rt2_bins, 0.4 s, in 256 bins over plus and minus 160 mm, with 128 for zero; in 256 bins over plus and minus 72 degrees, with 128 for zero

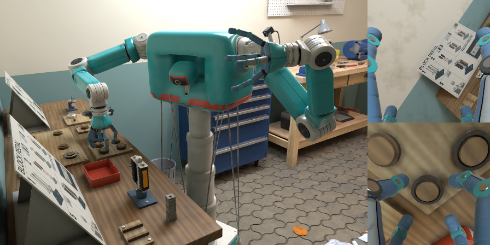R 380 -215 915, 0 -1 -100, 37 93 -1, 64, tips 0 -39 124, 39 0 123, 0 39 123, -39 0 123. L 371 368 1286, 63 -78 -7, -78 -63 -5, 126, tips 0 73 123, 73 0 123, 0 -73 123, -73 0 123. Base. Camera 1057 740 1397, -74 -58 -34, -61 79 -2

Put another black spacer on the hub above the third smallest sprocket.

0 128 128 123 128 128 128 145 128 133 128 124 128 128 128 124 128 132 128 128 128 128 128 128 128 128 0 128 128 128 128 128 128 128 128 128 128 128 128 128 128 128
